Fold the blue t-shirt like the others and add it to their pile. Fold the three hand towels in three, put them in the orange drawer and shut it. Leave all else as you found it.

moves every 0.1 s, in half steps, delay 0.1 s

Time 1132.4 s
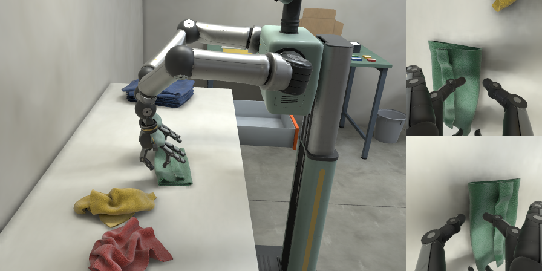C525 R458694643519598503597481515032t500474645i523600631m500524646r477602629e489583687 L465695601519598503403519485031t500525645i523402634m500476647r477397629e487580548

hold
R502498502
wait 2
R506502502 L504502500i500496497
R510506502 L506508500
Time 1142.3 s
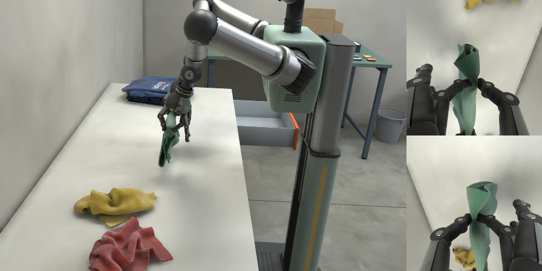C525 R476661656466594501594534498004t500489644i523578645m500510644r477578645e506558720 L475661614466594501406466502002t500512644i523418644m500491644r477416643e503554550

B481468500
B479464500
B477460500
B474457500
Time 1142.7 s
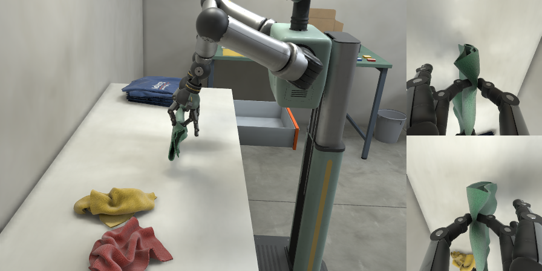C525 R484661669466594501594534498004t500489644i523578645m500510644r477578645e512558730 L483661627466594501406466502002t500512644i523418644m500491644r477416643e509554561

B472453500
B470451499
B468448499
B468446499
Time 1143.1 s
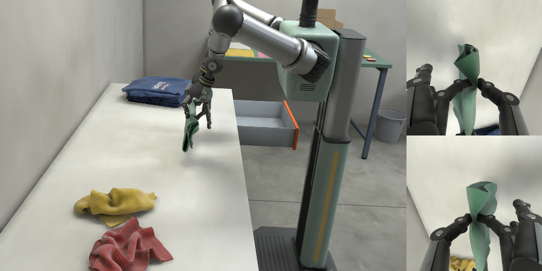C525 R497661690466594501594534498004t500489644i523578645m500510644r477578645e525558750 L496661647466594501406466502002t500512644i523418644m500491644r477416643e522554581

B466443500
B465441500
B464439499
B463437499
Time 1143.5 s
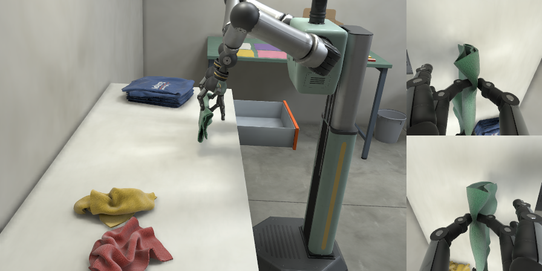C525 R512661714466594501594534498004t500489644i523578645m500510644r477578645e540558774 L511661672466594501406466502002t500512644i523418644m500491644r477416643e537554605

B462436500
B462437500
B462437499
B462437499
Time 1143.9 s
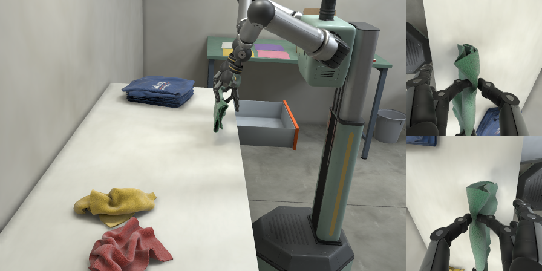C525 R532661746465594501594535498004t500489644i523578645m500510644r477578645e562558808 L531661703466594501406466503002t500512644i523418644m500491644r477416643e558554639

B461435500
B461436500
B463438499
B463439499
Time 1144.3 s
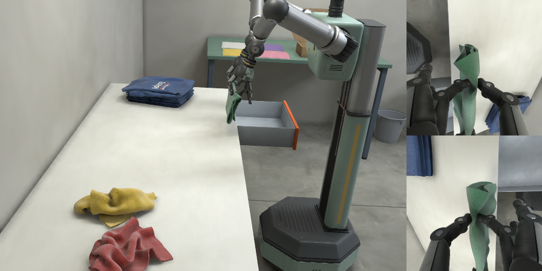C525 R550661773466594501594534497004t500489644i523578645m500510644r477578645e580558835 L548661730466594501406466503002t500512644i523418644m500491644r477416643e575554666

B464440500
B466443500
B467445499
B468447499
